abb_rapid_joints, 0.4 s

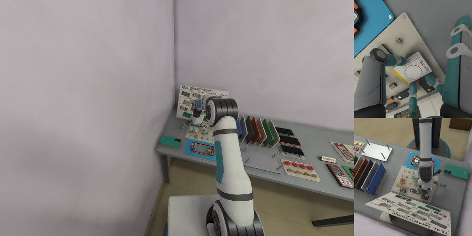R joints -1 50 78 1 53 17, 695 12 17, -2 1 -100, 96 -29 -2, 59, tips 0 -37 140, 111 -36 131, 22 30 139, -22 30 140, -108 -35 133. Torso joints 632. Base. Camera 26 184 780, 73 -2 -69, -3 -100 0
MoveAbsJ [-0.8,50.4,78.0,0.8,52.5,17.0], vmax, fine, tool0;
g_MoveTo 59.0;
Set_thumb [0.0,-37.3,139.6];
Set_index [111.3,-36.3,130.6];
Set_middle [22.1,30.4,139.5];
Set_ring [-22.2,30.5,139.6];
Set_little [-108.3,-34.8,133.4];
Set_torso [632.5];
Set_base [0.0,0.0,0.0];

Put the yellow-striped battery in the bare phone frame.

MoveAbsJ [-0.8,50.8,78.0,0.8,52.1,17.0], vmax, fine, tool0;
g_MoveTo 59.2;
Set_thumb [0.0,-37.5,139.7];
Set_index [113.3,-37.1,128.6];
Set_middle [21.6,30.0,138.4];
Set_ring [-21.6,30.1,138.5];
Set_little [-112.3,-36.0,129.3];
